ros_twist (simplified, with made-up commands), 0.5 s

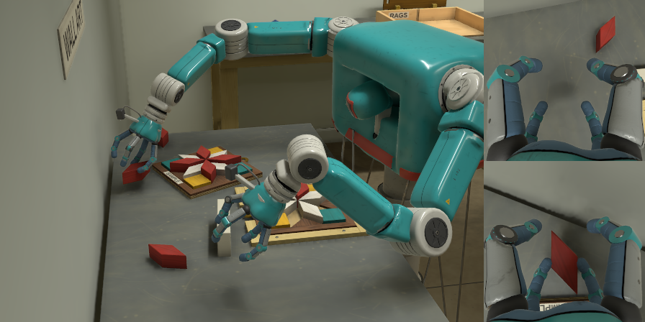R 687 -228 79, 56 10 -82, -46 -79 -41, 65, tips 0 -45 123, 45 0 123, 0 33 123, -33 0 124. L 597 311 136, 58 -27 -77, 20 -87 46, 75, tips 0 45 123, 44 0 123, 0 -44 123, -44 0 123. Base. Camera 929 1269 759, -31 -85 -42, -93 35 -2

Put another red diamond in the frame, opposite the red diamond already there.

right_twist: {linear: {x: -0.117, y: 0.130, z: 0.102}, angular: {x: 0.00, y: 0.00, z: 0.18}}
right_gripper: {position: 0.050}
right_thumb: {thumb_x: 0.000, thumb_y: 0.000, thumb_z: 0.000}
right_index: {index_x: 0.000, index_y: 0.000, index_z: 0.000}
right_middle: {middle_x: 0.000, middle_y: 0.000, middle_z: 0.000}
right_ring: {ring_x: 0.000, ring_y: 0.000, ring_z: 0.000}
left_twist: {linear: {x: 0.000, y: 0.000, z: 0.000}, angular: {x: 0.00, y: 0.00, z: 0.00}}
left_gripper: {position: 0.076}
left_thumb: {thumb_x: 0.000, thumb_y: 0.000, thumb_z: 0.000}
left_index: {index_x: 0.000, index_y: 0.000, index_z: 0.000}
left_middle: {middle_x: 0.000, middle_y: 0.000, middle_z: 0.000}
left_ring: {ring_x: 0.000, ring_y: 0.000, ring_z: 0.000}
cmd_vel: {linear: {x: 0.000, y: 0.000}, angular: {z: 0.000}}
